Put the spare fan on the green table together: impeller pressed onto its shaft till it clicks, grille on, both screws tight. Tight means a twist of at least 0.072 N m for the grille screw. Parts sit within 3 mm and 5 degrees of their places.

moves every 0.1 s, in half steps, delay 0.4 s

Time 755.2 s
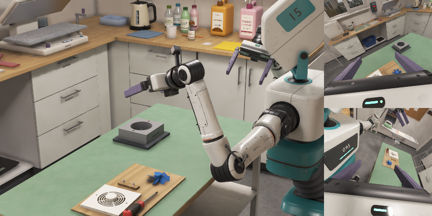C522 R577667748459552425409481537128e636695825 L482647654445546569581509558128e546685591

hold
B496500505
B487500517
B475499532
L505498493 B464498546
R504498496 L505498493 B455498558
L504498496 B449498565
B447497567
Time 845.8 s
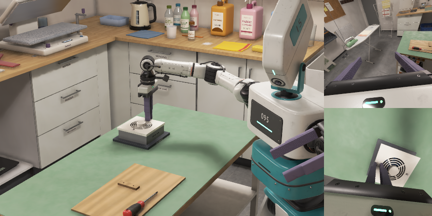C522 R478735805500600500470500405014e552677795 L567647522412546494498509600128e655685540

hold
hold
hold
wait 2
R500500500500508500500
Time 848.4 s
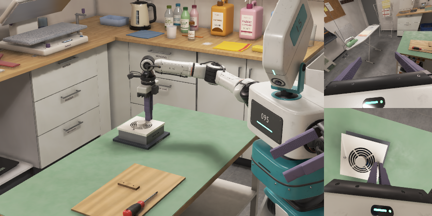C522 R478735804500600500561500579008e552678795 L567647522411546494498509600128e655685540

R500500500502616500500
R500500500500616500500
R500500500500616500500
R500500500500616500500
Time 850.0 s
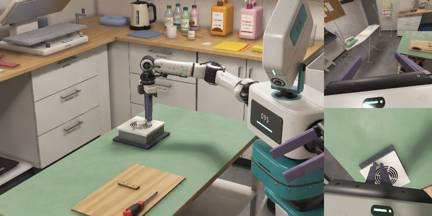C522 R478735805500600500553500415014e552678795 L567647522412546494498509600128e655685540

R500500500500384502500
R500500500500384502500
R500500502500384500500
R500500500500384500500
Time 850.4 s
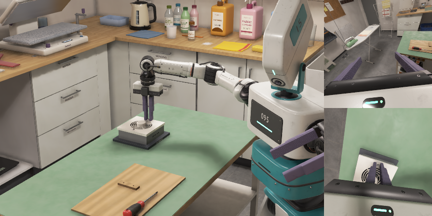C522 R478735804500600500599500487014e552678795 L567647522412546494498509600128e655685540

R500500500500384500500
R500498500500384500500
R500500500500384500500
R500500500500384502500
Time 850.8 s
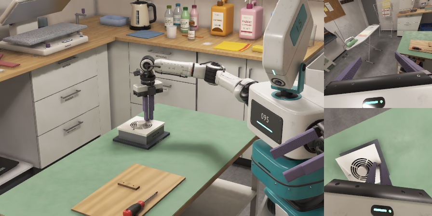C522 R478736804500600500572500569014e552678795 L567647522412546494498509600128e655685540

R500500500500384502500
R500500500500384500500
R500500500500384498500
R500500500500384500500
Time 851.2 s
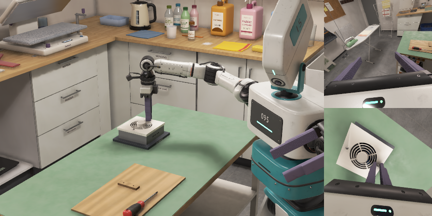C522 R478735805500600500492500600014e552677795 L567647522412546494498509600128e655685540

R500500500500384500500
R500500500500384500500
R500500500500384500500
R500500500500384500500
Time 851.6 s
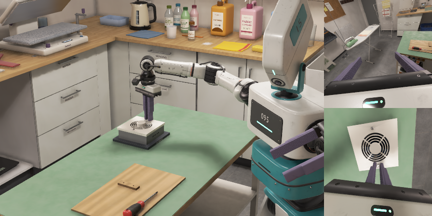C522 R478735805500600500417500556014e552678795 L567647522412546494498509600128e655685540

R500500500500384500500
R500500500500384500500
R500500500500384500500
R500500500500392500500
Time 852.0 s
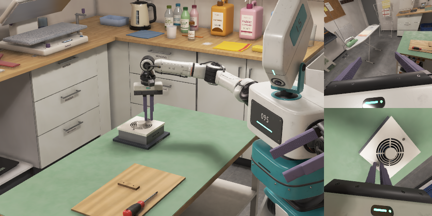C522 R478735805500600500404500471014e552678795 L567647522412546494498509600128e655685540

R500500500500432500500
hold
hold
hold
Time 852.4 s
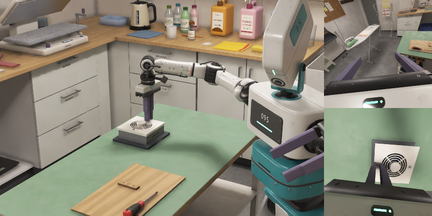C522 R478735805500600500461500408014e552678795 L567647522412546494498509600128e655685540

R500500500500500500486
hold
hold
hold
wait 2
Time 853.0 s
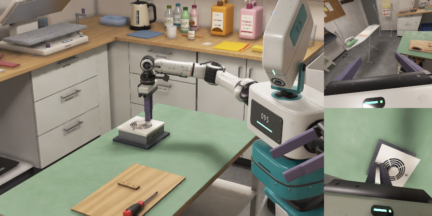C522 R478735805500600500470500405014e552678795 L567647522412546494498509600128e655685540

R500500500500526500500
R500500500500574500500
R500500500500606500500
R500500500500614500500
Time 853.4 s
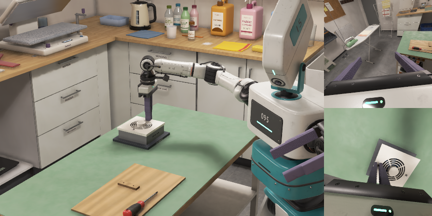C522 R478735805500600500470500405008e552678795 L567647522412546494498509600128e655685540

R500500500500616500500
R500500500500616500500
R500500500500616500500
R500500500500616500500
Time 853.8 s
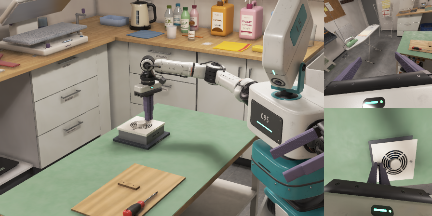C522 R478735805500600500415500447008e552677795 L567647522412546494498509600128e655685540

R500500500500616500500
R500500500500616500500
R500500500500616500500
R500500500500616500500
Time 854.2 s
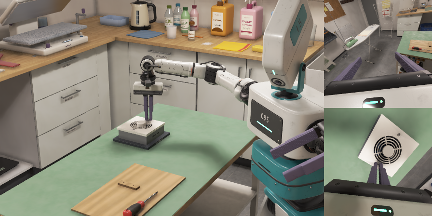C522 R478735805500600500405500532008e552677795 L567647522412546494498509600128e655685540

R498500500500616500500
R498500500500616500500
R498500500500616500500
R500500500500616502500
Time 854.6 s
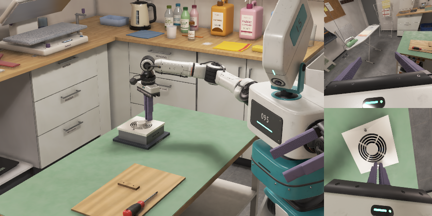C522 R478735805500600500466500594008e552678795 L567647522412546494498509600128e655685540

R500500500500618502500
R500500500500616500500
R498500500500616500500
R498500500500616500500
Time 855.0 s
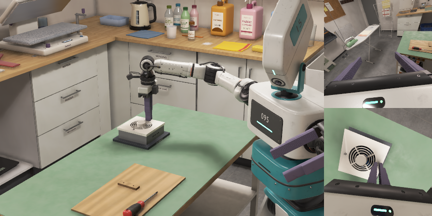C522 R478735805500600500551500586008e552678795 L567647522412546494498509600128e655685540

R500500500500616500500
R500500500500616500500
R500500500500616500500
R500500500500616500500
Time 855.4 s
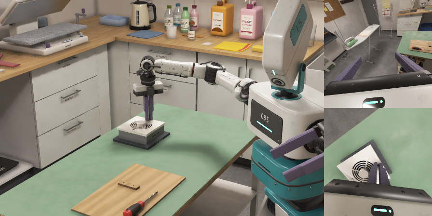C522 R478735804500600500599500514008e552678795 L567647522411546494498509600128e655685540

R500500500500616500500
R500500500500616500500
R500500500500590500510
R500500500500542500506
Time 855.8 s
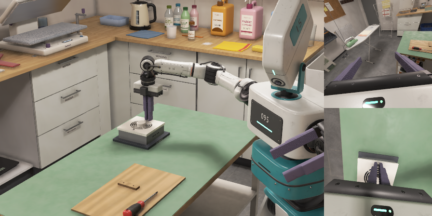C522 R478735805500600500573500431008e552678795 L567647522412546494498509600128e655685540

R500500500500510500500
hold
R500500500500474500500
R500500500500426500500
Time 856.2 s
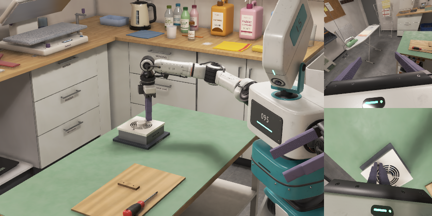C522 R478735805500600500518500402014e552678795 L567647522412546494498509600128e655685540

R500500500500394500500
R500500500500384500500
R500500500500384500500
R500500500500384500500
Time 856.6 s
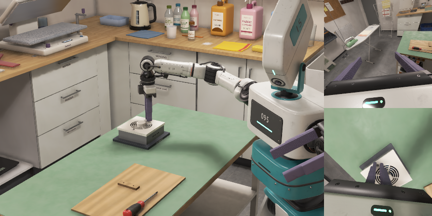C522 R478736804500600500543500410014e552678795 L567647522412546494498509600128e655685540

R500500500500384500500
R500500500500384500500
R500498500500384500500
R500498500500384500500
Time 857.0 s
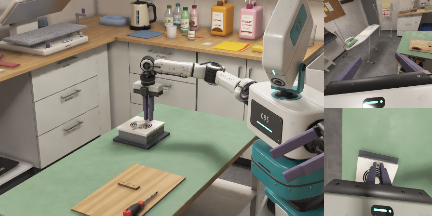C522 R478736805500600500597500476014e552678795 L567647522412546494498509600128e655685540

R500500500500384500500
R500502500500384500500
R500500500500384500500
R500500500500384500500
